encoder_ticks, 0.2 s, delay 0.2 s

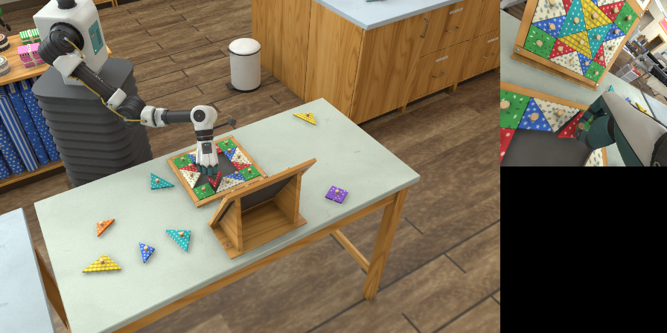R joints 40 5 59 -31 -86 70, 587 -372 57, 0 0 -100, 28 -96 0, 3, tips 15 33 124, 16 56 126, 7 44 66, -10 41 60, -22 41 54. Torso joints 403. Base. Camera 907 -1519 1182, -12 73 -68, 99 14 -2
2506,2102,2723,1693,1065,2841,3,15,33,124,16,56,126,7,44,66,-10,41,60,-22,41,54,403,0,0,2048

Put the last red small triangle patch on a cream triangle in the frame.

2512,2099,2690,1685,1072,2879,0,16,41,122,17,47,124,7,44,66,-10,41,60,-21,41,54,403,0,0,2048
